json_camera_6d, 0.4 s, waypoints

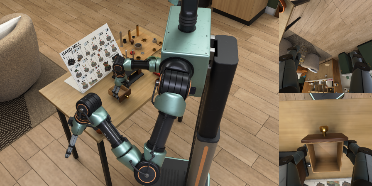R -109 -3 1819, 2 69 73, -66 56 -51, 81, tips 0 -51 145, 12 48 147, -12 48 147. L -282 187 1188, -43 62 66, 0 73 -69, 126, tips 0 75 145, 12 -74 147, -12 -74 147. Base. Camera 1382, -2 -69 -73
{"right": {"position": [-0.109, -0.003, 1.819], "rotation": [0.753, 0.466, -0.464, -0.658, 0.558, -0.506], "gripper": 0.081, "thumb": [0.000, -0.051, 0.145], "index": [0.012, 0.048, 0.147], "middle": [-0.012, 0.048, 0.147]}, "left": {"position": [-0.282, 0.187, 1.188], "rotation": [0.902, 0.299, 0.311, -0.003, 0.726, -0.688], "gripper": 0.126, "thumb": [0.000, 0.075, 0.145], "index": [0.012, -0.074, 0.147], "middle": [-0.012, -0.074, 0.147]}, "base": [0.000, 0.000, 0.000]}

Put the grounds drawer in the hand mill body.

{"right": {"position": [-0.080, -0.050, 1.799], "rotation": [0.813, 0.410, -0.414, -0.582, 0.601, -0.547], "gripper": 0.067, "thumb": [0.000, -0.013, 0.139], "index": [0.012, 0.019, 0.143], "middle": [-0.012, 0.018, 0.143]}, "left": {"position": [-0.282, 0.188, 1.187], "rotation": [0.902, 0.299, 0.311, -0.003, 0.725, -0.688], "gripper": 0.126, "thumb": [0.000, 0.075, 0.145], "index": [0.012, -0.074, 0.147], "middle": [-0.012, -0.074, 0.147]}, "base": [0.000, 0.000, 0.000]}
